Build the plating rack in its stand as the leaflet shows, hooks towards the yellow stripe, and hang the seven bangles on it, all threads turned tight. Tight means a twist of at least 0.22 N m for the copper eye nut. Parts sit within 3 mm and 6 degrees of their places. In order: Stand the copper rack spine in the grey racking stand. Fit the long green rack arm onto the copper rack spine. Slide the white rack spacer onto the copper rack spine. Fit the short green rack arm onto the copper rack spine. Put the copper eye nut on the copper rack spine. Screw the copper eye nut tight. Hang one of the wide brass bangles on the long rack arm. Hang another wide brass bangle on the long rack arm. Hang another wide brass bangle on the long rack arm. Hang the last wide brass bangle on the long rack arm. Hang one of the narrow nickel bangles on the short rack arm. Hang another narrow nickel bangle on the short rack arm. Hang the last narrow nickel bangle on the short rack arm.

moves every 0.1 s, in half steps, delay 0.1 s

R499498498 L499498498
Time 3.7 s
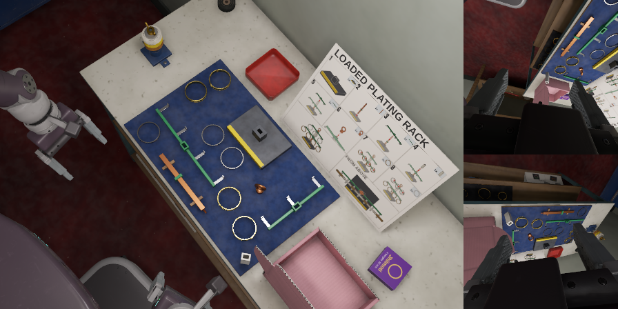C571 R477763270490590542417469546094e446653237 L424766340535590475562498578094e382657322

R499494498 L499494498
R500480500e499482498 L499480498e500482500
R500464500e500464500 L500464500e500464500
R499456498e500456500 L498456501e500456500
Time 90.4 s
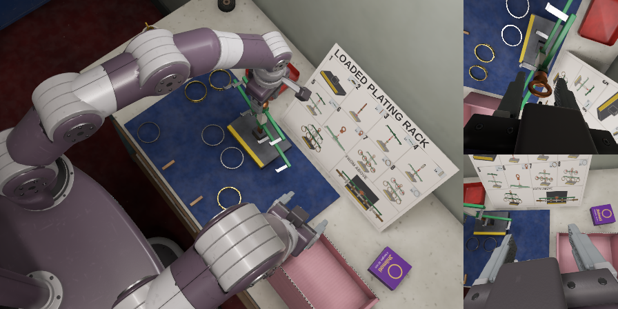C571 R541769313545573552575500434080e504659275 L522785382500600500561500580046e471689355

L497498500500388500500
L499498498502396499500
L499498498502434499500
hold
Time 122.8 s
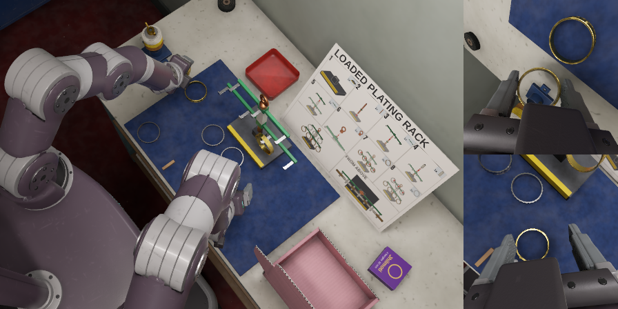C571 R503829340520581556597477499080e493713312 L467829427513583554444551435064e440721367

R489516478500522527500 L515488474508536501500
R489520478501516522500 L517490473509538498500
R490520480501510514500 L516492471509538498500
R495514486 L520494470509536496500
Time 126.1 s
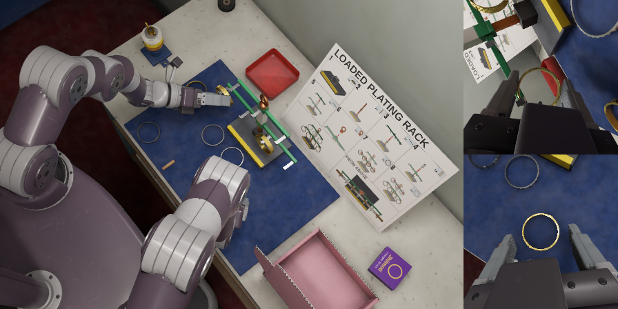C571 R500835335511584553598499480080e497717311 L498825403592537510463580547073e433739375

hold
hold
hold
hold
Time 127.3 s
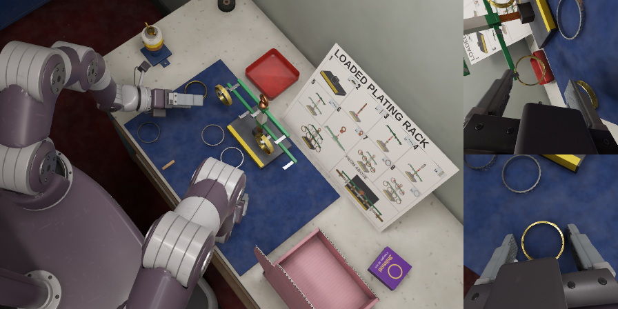C571 R501841340512584554598499481077e496723312 L477822400591540514458586528080e421731377

hold
R499498496500500500475
hold
hold
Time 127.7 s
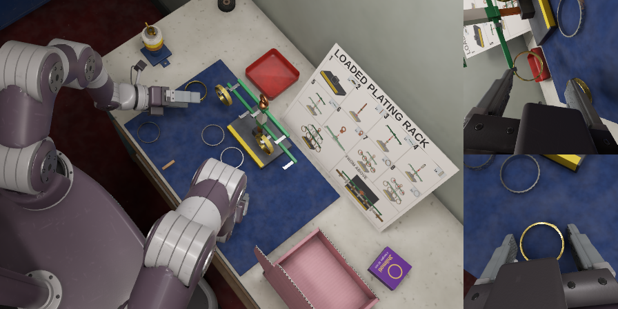C571 R501842340511584554598499480075e496724312 L477822401590541515457587524080e420731378

hold
hold
hold
R502472499503502500500 L492498503487490499500
R503448500505506504500 L486498511474482499500
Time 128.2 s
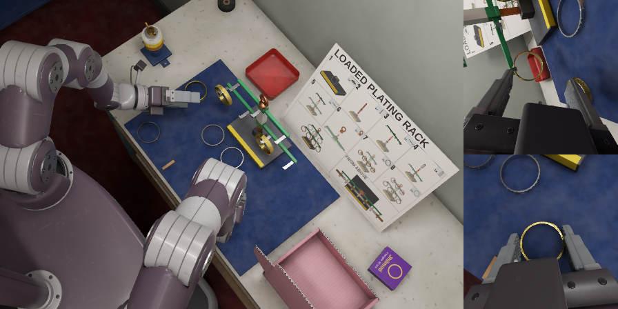C571 R501841340511584554598499480063e496724312 L476822401590541515457587523080e420731378

R504450502512514509500 L486500511470478500500
R508468504519522513500 L492502509470478500500
R511482504523526515500 L498504507468478501500
R512488503526528515500 L500506507468478501500
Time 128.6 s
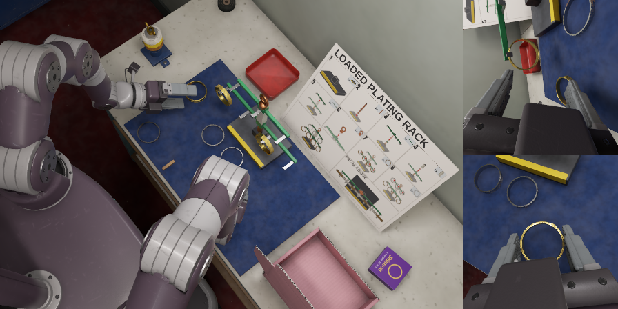C571 R502832341513579560595509469063e497717311 L474822404587544519456589496080e419729379

R512490503525528514500 L499506508470478500500
R512492503523526515500 L498506507470478500500
R511490504523526515500 L496506505468478501500
R511490502525526514500 L498504507471478501500
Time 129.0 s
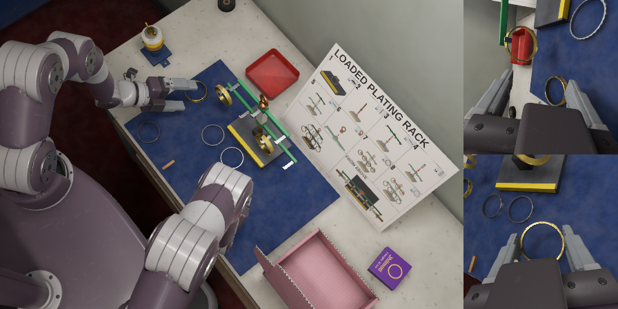C571 R505831342518569570584526453063e499722309 L474824406584550522458585467080e421728380

R511490502525526514500 L499504506471480501500
R511492502523528515500 L499506506470480500500
R512492503523528515500 L498506507468478501500
R512490503523526515500 L496506505468478501500
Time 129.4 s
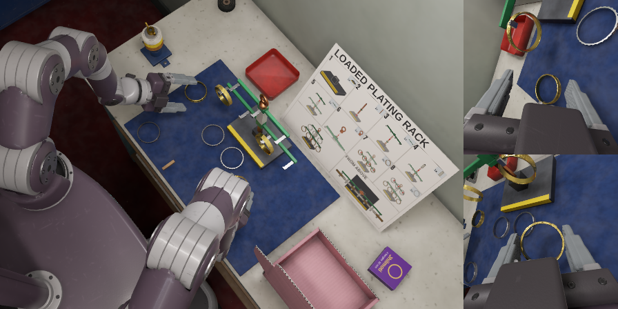C571 R508829343526558577570544443063e498726308 L473826407580556523465574443080e423726381

R513490501523526515500 L498506504470478500500
R512492499522526513500 L498506504470478500500
R512492499524528512500 L498506504471480501500
R513490501525528514500 L499504506471480501500
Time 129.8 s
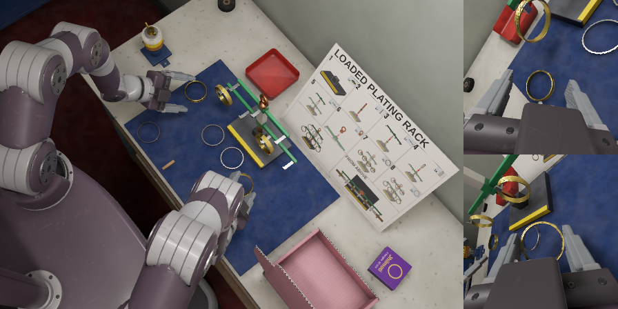C571 R510827344536548580553560440063e495731308 L473828409576561522476558422080e424724383

R513490501523528515500 L498504504468478501500
R513492501523526515500 L496506505468478501500
R512492499523526515500e476518511 L496506505470478500500
R512490499523528515500e474516512 L499506506470478500500
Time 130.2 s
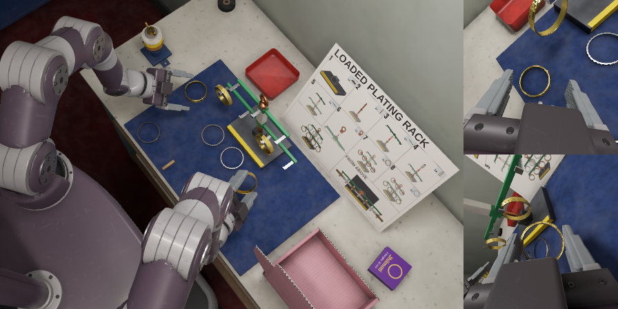C571 R513826344547539579533576443063e490735309 L472829411572567519489538408080e426723385

R513492498522528513500 L499506506470480500500
R513492501522528513500 L498506507470480500500
R512492499523528515500 L497510512470478503500
R512492499523526515500 L497516517471478501500
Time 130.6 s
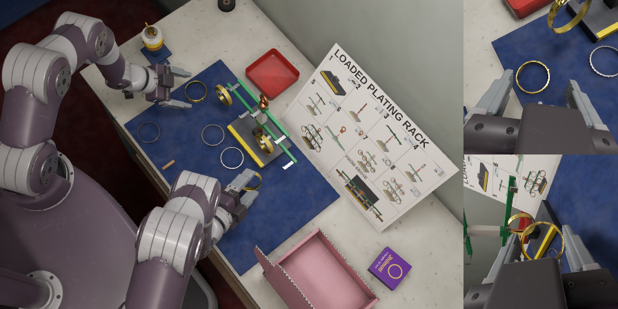C571 R516825345559532574513587452063e485738311 L472831412569571514505515401080e426723388

R513492498523526515500 L497520520477484499500
R513492498523528515500 L497518520486490501500
R512494496522528513500 L498510511493494500500
R512494496522528513500
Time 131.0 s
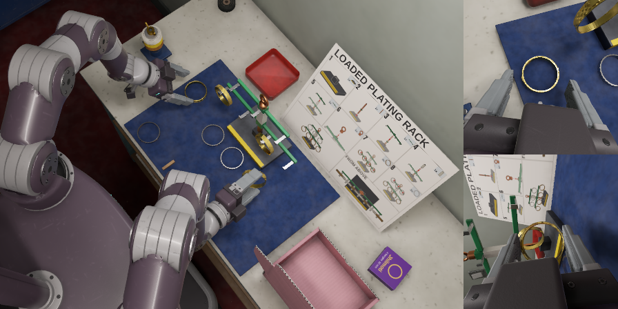C571 R519823345570527566495594468063e480739312 L472836417568573510515500401080e426727391

R511494494523528515500
R511494494523528515500
R510494497523526515500
R512494499523526515500
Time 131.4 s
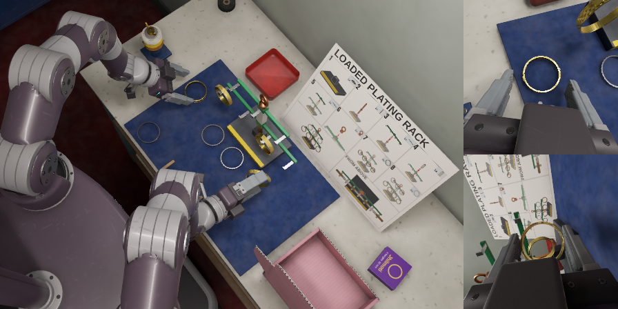C571 R522822344580524555480597487063e476740313 L472836417568573510516500401080e426727391

R512494496522528516500
R511494494522528516500
R511494494523526515500
R510494497522526513500
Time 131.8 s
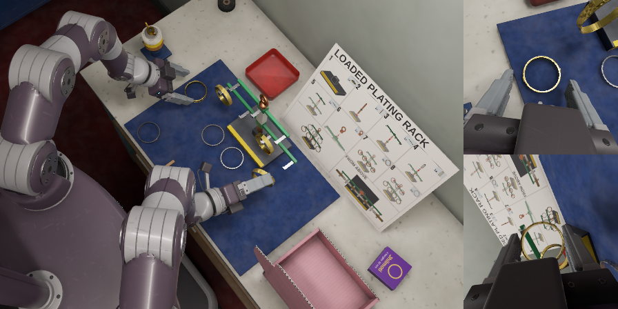C571 R525822344587526542468594509063e473738314 L472836417568573510516500401080e426727391

R510494497522528513500
R509496496523528515500
R510496497523526515500
R516496501522526516500
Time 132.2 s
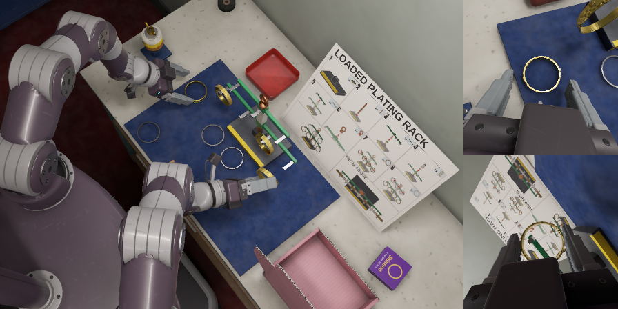C571 R527821344591529529463587532063e473737316 L472836417568573510516500401080e426727391

R529496513517522513500
R541496525513516508500
R541498525508508504500
R530496520
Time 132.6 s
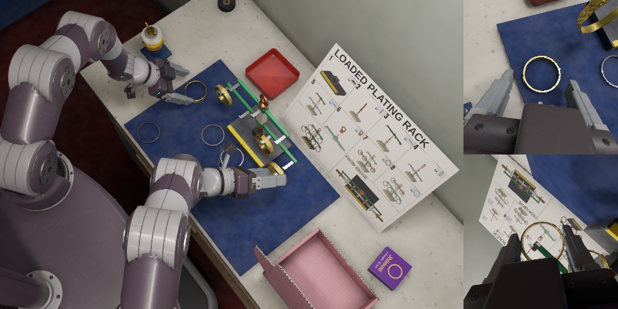C571 R534821348593533519462579548063e476735317 L472836417568573510516500401080e426727391

R516496511
hold
hold
hold
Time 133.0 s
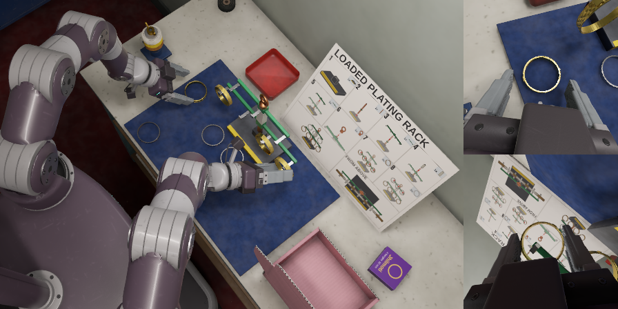C571 R537820350592533519462579548063e479736317 L472836417568573510516500401080e426727391

R507502500
R514508502497500500500
R511512502497498500500
R504514499
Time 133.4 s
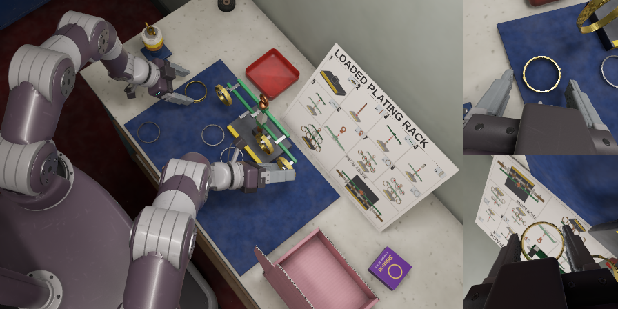C571 R539822351592533518462580547063e480737317 L472836417568573510516500401080e426727391

R500514497
R499512496500500500517
R499508496
hold
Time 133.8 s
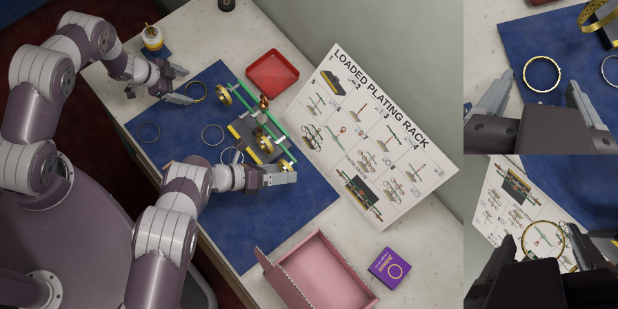C571 R539825350592533519462580546080e481741316 L472836417568573510516500401080e426727391

hold
hold
hold
R479498481 L524502499501500502497
R457494462 L543506501
